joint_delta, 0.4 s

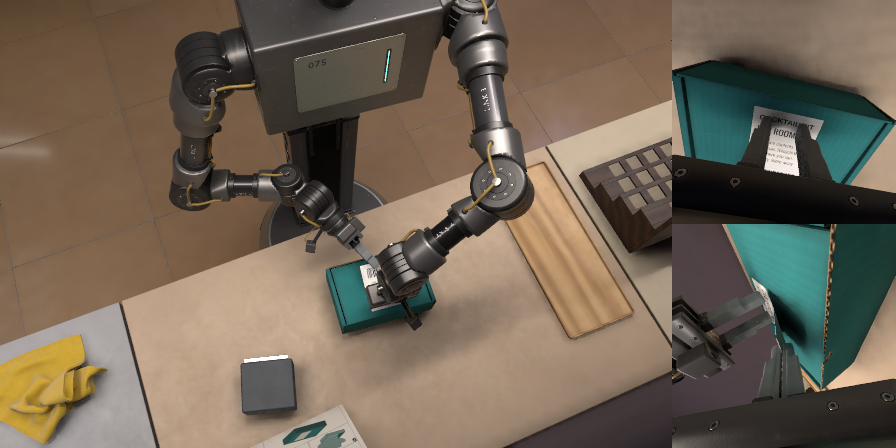R joints 3 22 -73 117 41 -35 -72, 386 -5 960, 77 49 -41, -47 0 -88, 0. L joints 84 -6 -119 76 -61 7 -8, 477 -1 944, -11 0 -99, -1 -100 0, 28. Torso joints 909. Base. Camera 793 -231 2251, -38 12 -92, 29 96 1

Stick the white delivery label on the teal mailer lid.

R501500500499498501503515 L497499498496502498498501 B500500500
